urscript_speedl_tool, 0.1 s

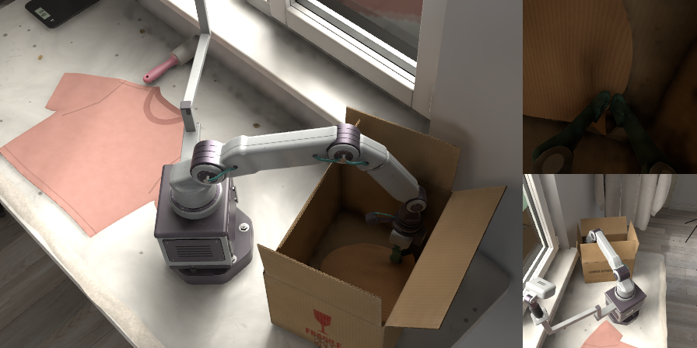R 190 1659 969, -13 99 -7, 48 12 87, 3. Camera 1685, -7 80 60, 100 8 0

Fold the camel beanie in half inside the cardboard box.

speedl(in_tool([-0.002, -0.020, -0.108, -0.28, -0.06, -0.10]), a=5)
rq_move(255)
